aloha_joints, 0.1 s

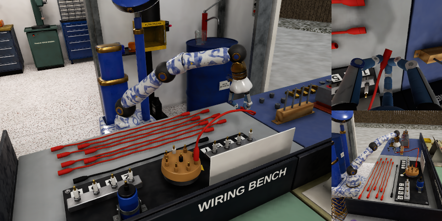R joints -37 43 13 36 -2 92 -11, 492 424 95, 3 21 -98, 55 82 19, 9, tips 0 -18 146, 6 7 143, -6 9 143. Torso joints 315. Base. Camera 1258 -283 592, -82 36 -45, 42 91 -4
[-0.641, 0.743, 0.224, 0.632, -0.029, 1.603, -0.199, 0.06, 0.000, -0.018, 0.146, 0.006, 0.007, 0.143, -0.006, 0.009, 0.143, 0.315, 0.000, 0.000, 0.000]

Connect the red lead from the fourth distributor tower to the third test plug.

[-0.666, 0.652, 0.182, 0.730, -0.128, 1.533, -0.261, 0.05, -0.001, 0.009, 0.130, 0.000, -0.012, 0.134, 0.005, -0.011, 0.130, 0.315, 0.000, 0.000, 0.000]
